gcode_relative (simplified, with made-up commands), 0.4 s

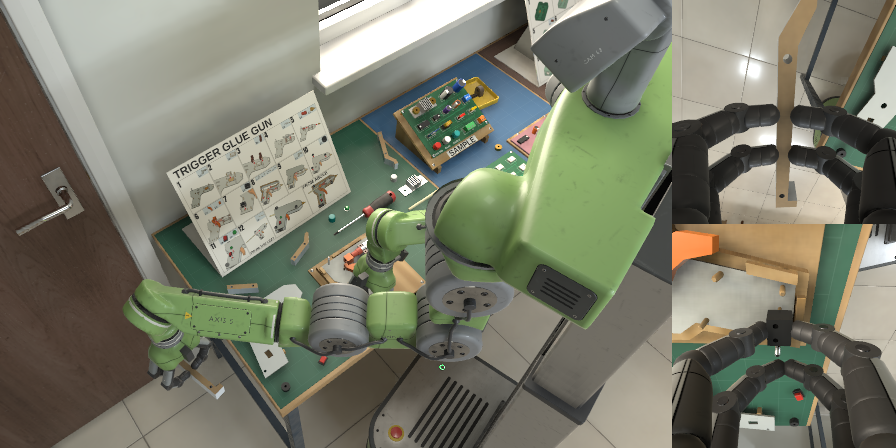R 307 86 802, 4 20 -98, -98 19 0, 15, tips 19 -19 146, 18 12 146, -18 6 144, -18 -6 144. L 483 460 892, 0 0 -100, 1 -100 0, 7, tips 18 12 129, 18 -11 130, -18 -11 130, -18 12 130. Base. Camera -36 635 2009, 36 -46 -81, -79 -61 0

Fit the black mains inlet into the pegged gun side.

T1 G91 G1 X-2.5 Y-0.1 Z-0.5 A0.3 B0.4 C-0.5 S0.3
T2 G91 G1 X0.0 Y0.0 Z0.0 A0.0 B0.0 C0.0 S0.0
